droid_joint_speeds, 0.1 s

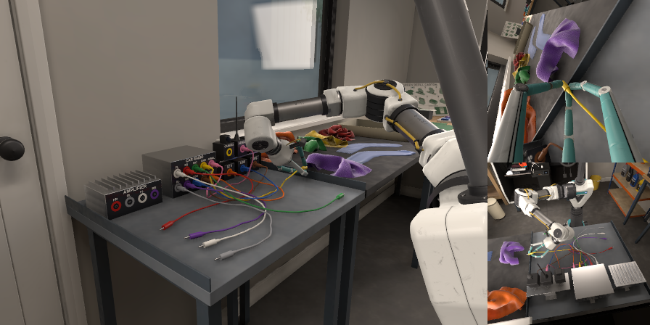R joints 143 40 -122 88 -113 116 122, 670 -442 30, 0 -84 -54, 0 54 -84, 9, tips 0 -20 199, 6 3 200, -4 3 199. Torso joints 98. Base. Camera 88 522 357, 64 -72 -26, -75 -66 0

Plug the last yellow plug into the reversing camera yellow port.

[0.00, 0.00, 0.00, 0.00, 0.00, 0.00, 0.00, 1.00, 0.000, 0.000, 0.000, -0.015, -0.005, 0.007, -0.012, 0.002, 0.011, 0.000, 0.000, 0.000, 0.00]
